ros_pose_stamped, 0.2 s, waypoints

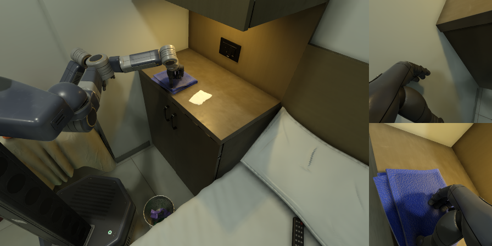R 557 -439 825, 2 0 -100, 100 -3 2, 64, tips 15 7 124, 21 86 126, 4 86 125, -13 86 121, -28 89 109. L 530 -74 799, 0 0 -100, -100 0 0, 96, tips 15 12 123, 21 -106 124, 4 -106 125, -13 -107 122, -28 -104 102. Camera -321 -631 1417, 69 10 -72, 14 -99 0
right_pose: {position: {x: 0.5573, y: -0.4395, z: 0.8252}, orientation: {x: 0.717, y: 0.697, z: 0.007, w: 0.009}}
right_gripper: {position: 0.0643}
right_thumb: {thumb_x: 0.0149, thumb_y: 0.0066, thumb_z: 0.1244}
right_index: {index_x: 0.0209, index_y: 0.0858, index_z: 0.1259}
right_middle: {middle_x: 0.0035, middle_y: 0.0860, middle_z: 0.1253}
right_ring: {ring_x: -0.0129, ring_y: 0.0864, ring_z: 0.1213}
right_little: {little_x: -0.0276, little_y: 0.0888, little_z: 0.1090}
left_pose: {position: {x: 0.5299, y: -0.0741, z: 0.7992}, orientation: {x: -0.708, y: 0.706, z: -0.001, w: 0.001}}
left_gripper: {position: 0.0960}
left_thumb: {thumb_x: 0.0151, thumb_y: 0.0122, thumb_z: 0.1230}
left_index: {index_x: 0.0210, index_y: -0.1058, index_z: 0.1242}
left_middle: {middle_x: 0.0040, middle_y: -0.1063, middle_z: 0.1253}
left_ring: {ring_x: -0.0125, ring_y: -0.1068, ring_z: 0.1216}
left_little: {little_x: -0.0279, little_y: -0.1040, little_z: 0.1024}

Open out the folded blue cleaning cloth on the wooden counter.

right_pose: {position: {x: 0.5526, y: -0.4403, z: 0.8439}, orientation: {x: 0.702, y: 0.713, z: 0.005, w: 0.007}}
right_gripper: {position: 0.0678}
right_thumb: {thumb_x: 0.0154, thumb_y: 0.0049, thumb_z: 0.1244}
right_index: {index_x: 0.0210, index_y: 0.0868, index_z: 0.1259}
right_middle: {middle_x: 0.0035, middle_y: 0.0861, middle_z: 0.1243}
right_ring: {ring_x: -0.0123, ring_y: 0.0859, ring_z: 0.1211}
right_little: {little_x: -0.0276, little_y: 0.0875, little_z: 0.1090}
left_pose: {position: {x: 0.5300, y: -0.0743, z: 0.7992}, orientation: {x: -0.708, y: 0.706, z: -0.001, w: 0.001}}
left_thumb: {thumb_x: 0.0150, thumb_y: 0.0120, thumb_z: 0.1231}
left_index: {index_x: 0.0211, index_y: -0.1056, index_z: 0.1242}
left_middle: {middle_x: 0.0040, middle_y: -0.1062, middle_z: 0.1253}
left_ring: {ring_x: -0.0126, ring_y: -0.1069, ring_z: 0.1215}
left_little: {little_x: -0.0284, little_y: -0.1047, little_z: 0.1022}
